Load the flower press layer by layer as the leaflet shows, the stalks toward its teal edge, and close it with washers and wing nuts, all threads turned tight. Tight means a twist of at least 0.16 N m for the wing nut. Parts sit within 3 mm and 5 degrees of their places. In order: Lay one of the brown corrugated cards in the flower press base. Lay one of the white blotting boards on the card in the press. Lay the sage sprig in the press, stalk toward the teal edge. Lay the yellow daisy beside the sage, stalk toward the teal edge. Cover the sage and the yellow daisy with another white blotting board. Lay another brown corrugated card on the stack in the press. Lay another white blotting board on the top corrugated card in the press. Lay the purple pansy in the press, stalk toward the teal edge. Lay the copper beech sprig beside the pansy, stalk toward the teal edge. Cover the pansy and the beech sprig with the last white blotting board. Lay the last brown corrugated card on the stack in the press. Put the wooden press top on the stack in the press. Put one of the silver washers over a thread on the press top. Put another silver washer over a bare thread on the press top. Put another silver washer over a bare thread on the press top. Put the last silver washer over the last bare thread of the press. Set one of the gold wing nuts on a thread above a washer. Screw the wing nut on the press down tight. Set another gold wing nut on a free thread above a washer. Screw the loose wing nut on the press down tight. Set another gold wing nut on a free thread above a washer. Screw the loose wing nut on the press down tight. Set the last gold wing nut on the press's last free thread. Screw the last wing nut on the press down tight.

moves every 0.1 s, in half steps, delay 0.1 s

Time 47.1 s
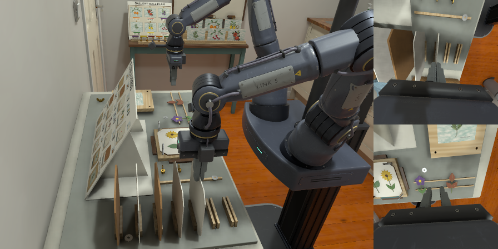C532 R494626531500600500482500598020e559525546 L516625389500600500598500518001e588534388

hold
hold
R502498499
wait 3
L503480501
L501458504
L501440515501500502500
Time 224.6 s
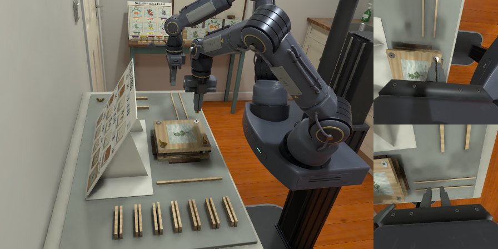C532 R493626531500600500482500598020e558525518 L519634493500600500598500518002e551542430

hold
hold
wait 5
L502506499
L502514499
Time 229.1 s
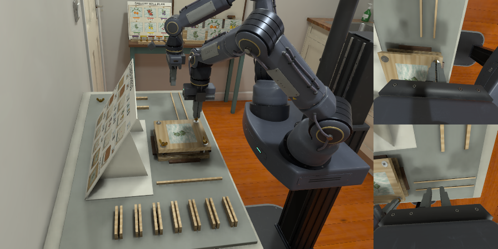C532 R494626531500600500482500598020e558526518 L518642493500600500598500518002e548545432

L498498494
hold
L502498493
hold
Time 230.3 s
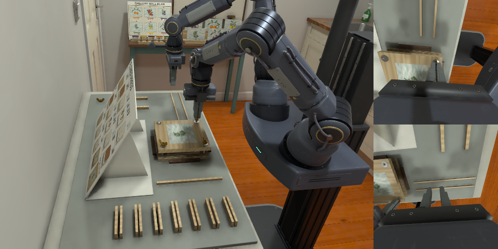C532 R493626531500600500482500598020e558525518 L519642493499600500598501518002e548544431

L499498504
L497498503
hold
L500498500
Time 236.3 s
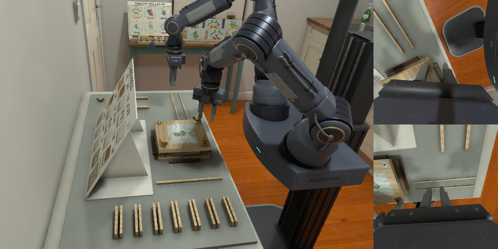C532 R493626531500600500482500598020e558525518 L528645494500600500594500467036e546546429

L496498472500484500500
L489498470497482499500
L484498474498484501500
L481498483500484500500
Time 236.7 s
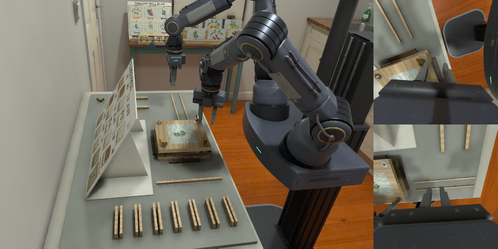C532 R494626531500600500482500598020e558525518 L528645488500600500597500477036e548545425

L480500492500484500500
L478500499500484500500
L479500507501484502500
L482498515501484502500
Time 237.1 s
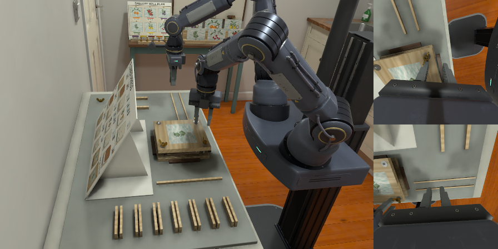C532 R494626531500600500482500598020e558525518 L524645486500600500599500487035e548545424

L485498522501484502500
L490498527500484500500
L494498532500484500500
L499498534500486500500
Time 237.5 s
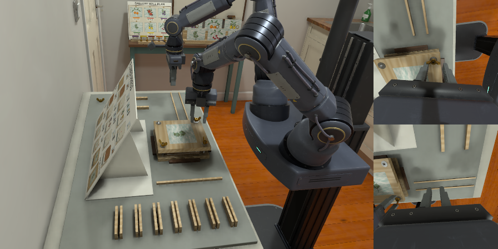C532 R493626531500600500482500598020e558525518 L520645490500600500600500500036e547546428

L506498534500486500500
L511500530500484500500
L515500524501484502500
L519498519501486502500
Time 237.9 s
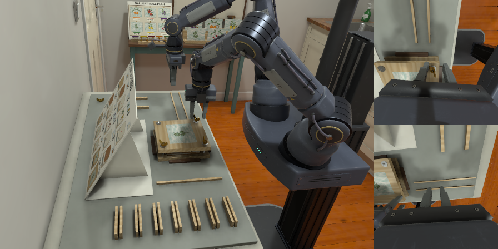C532 R493626531500600500482500598020e558525518 L520645497500600500599500512036e546547435

L521498512500486500500
L523498505500484500500
L524500496502484499500
L524500489502486499500
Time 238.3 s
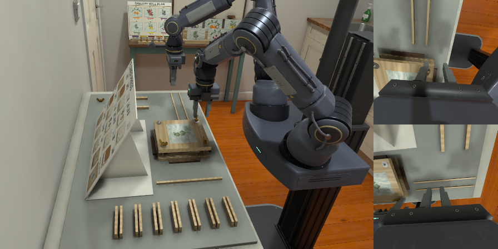C532 R493626531500600500482500598020e558525518 L524645500499600500597501523036e548545438

L523500481500484500500
L517498477500484500500
L511498473500484500500
L506498470499484498500
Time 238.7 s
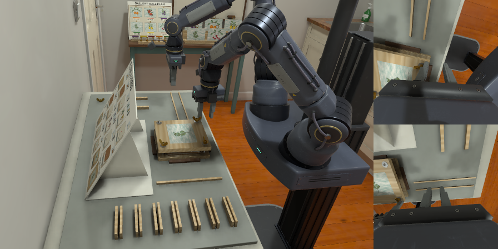C532 R493626531500600500482500598020e558525518 L527645498499600500595501532036e550542436

L503498471500484500500
L495500474500484500500
L489498481498484501500
L483498487498484501500
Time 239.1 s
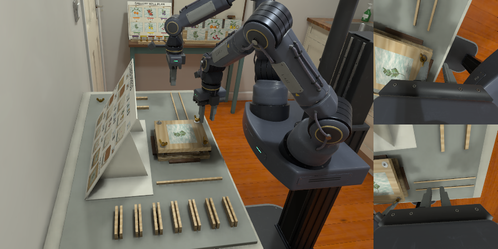C532 R494626531500600500482500598020e558525518 L528645492499600501590500544036e552540433

L480498490500486500500
L485500495500490500500
hold
L500498500
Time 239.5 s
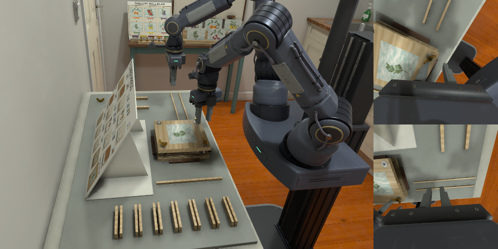C532 R494626531500600500482500598020e558525518 L525645490500600501586500552035e552541432

hold
hold
hold
L491498503500494500500
L480498509500488500500
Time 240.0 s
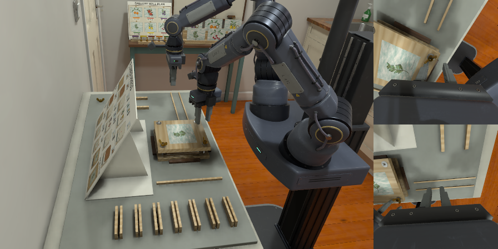C532 R494626531500600500482500598020e558525518 L524645490500600500585500553036e552541432

L474498518501484502500
L478500521501484502500
L482500526500486500500
L484498527500486500500
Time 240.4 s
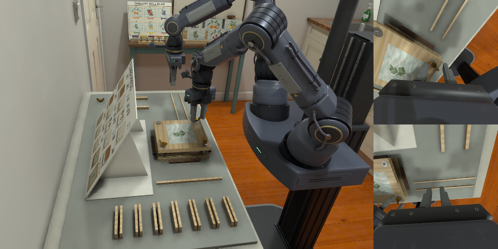C532 R494626531500600500482500598020e558525518 L519645493500600500578500562036e550542435

L493498528500484500500
L499498526501484502500e494510519
L506500523501486502500
L510500522500486500500
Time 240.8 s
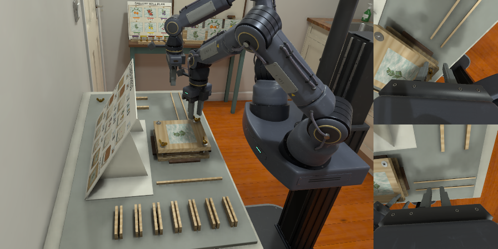C532 R494626531500600500482500598020e558525518 L517645499499600500571501570036e549544440

L516498515500484500500
L520498510500484500500
L526498501502484499500
L528500496502484499500
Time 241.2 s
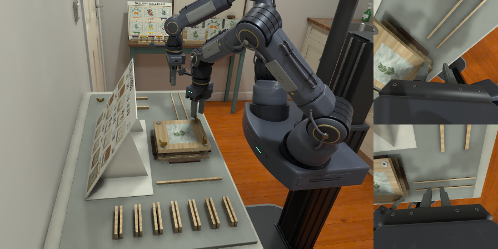C532 R493626531500600500482500598020e558526518 L520645502500600500562501578036e550544443

L526500491500484500500
L526500484500484500500
L522498479500484500500
L517498477500484500500
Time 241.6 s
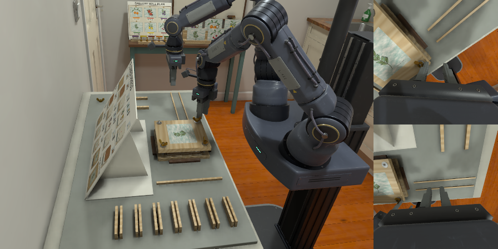C532 R493626531500600500482500598020e558526518 L525645500499600500553500585036e552541443

L508498476500484500500
L502498476500484500500
L495500479499484498500
L488500479499484498500
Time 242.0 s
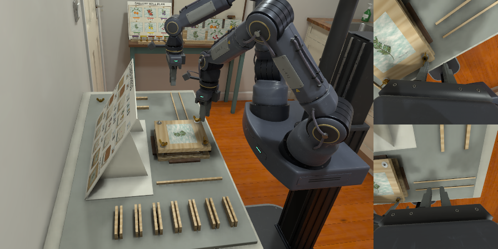C532 R493626531500600500482500598020e558526518 L526645496499600501543500590035e555539441

L481500481498484501500
L474498488498484501500
L471498496498484501500
L468498501500484500500
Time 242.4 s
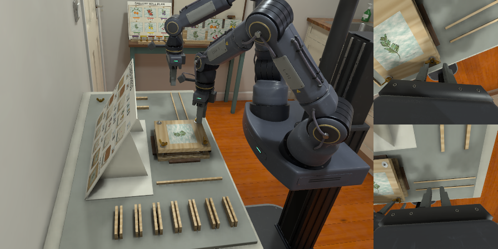C532 R494626531500600500482500598020e558526518 L522645494500600500533500595036e554539440

L469498509501484502500
L471498515501486502500
L479498518501486502500
L488498519501486502500
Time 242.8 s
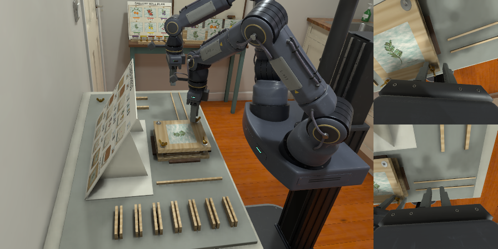C532 R493626531500600500482500598020e558526518 L516645495500600500522500598036e552541442

hold
L499498504500498500500
hold
hold
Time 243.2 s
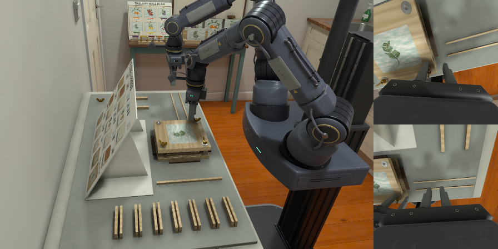C532 R494626531500600500482500598020e558526518 L514645497500600500517500599036e552542444

L506496487
L510492475
L518490474
L525492481500500500464
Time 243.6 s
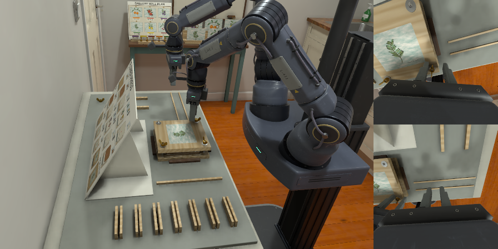C532 R493626531500600500482500598020e558526518 L516644494500600500517500599036e552541442

L520496491
L509498497
hold
hold
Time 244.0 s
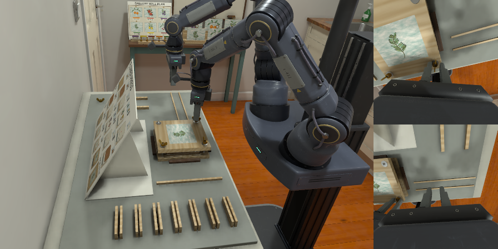C532 R494626531500600500482500598020e558526518 L519643493500600500517500599012e555539440

hold
L502498499500506500500
L502498499500538500500
L502498499500572500500
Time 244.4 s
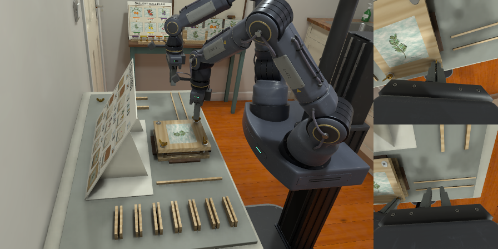C532 R493626531500600500482500598020e558526518 L518643493500600500521500598002e554539440

L502498499500588500500
L502498499500586500500
L502498499500572500500e481516477
L502498499500556500500
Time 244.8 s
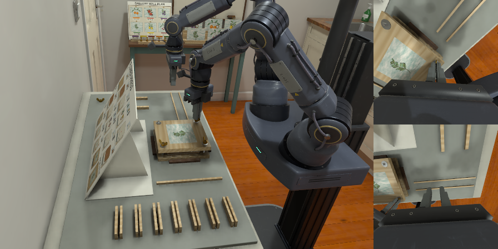C532 R493626531500600500482500598020e558526518 L518643493500600500573500569002e551541436

L502498499500546500500
L502498499500540500500
L502498499500536500500
L502498499500532500500
